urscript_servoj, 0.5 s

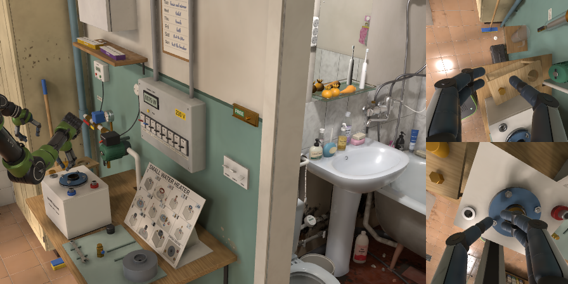R joints -30 26 78 40 -91 101, 543 133 268, 9 6 -99, 38 -92 -2, 12, tips 0 -15 146, 12 14 147, -12 14 147. L joints 33 6 111 37 -75 121, 550 440 321, 31 14 -94, 87 -44 22, 42, tips 0 30 146, 12 -28 146, -12 -29 147. Torso joints 841. Base. Camera -408 -1610 1207, 68 62 -40, 67 -74 1
servoj([-0.5298, 0.4593, 1.3554, 0.6956, -1.5851, 1.7650]) # right
rq_move(231) # right
set_thumb([0.000, -0.015, 0.146]) # right
set_index([0.012, 0.014, 0.147]) # right
set_middle([-0.012, 0.014, 0.147]) # right
servoj([0.5735, 0.1069, 1.9370, 0.6424, -1.3146, 2.1054]) # left
rq_move(171) # left
set_thumb([0.000, 0.030, 0.146]) # left
set_index([0.012, -0.028, 0.146]) # left
set_middle([-0.012, -0.029, 0.147]) # left
set_torso([0.841])
set_base([0.000, 0.000, 0.0000])

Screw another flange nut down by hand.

servoj([-0.5671, 0.6035, 1.0814, 0.6783, -1.9154, 1.3215]) # right
set_index([0.012, 0.015, 0.147]) # right
servoj([0.5728, 0.1062, 1.9387, 0.6417, -1.3148, 2.1062]) # left
rq_move(170) # left
set_thumb([0.000, 0.030, 0.145]) # left
set_index([0.012, -0.029, 0.146]) # left
set_base([0.000, 0.000, -0.0002])
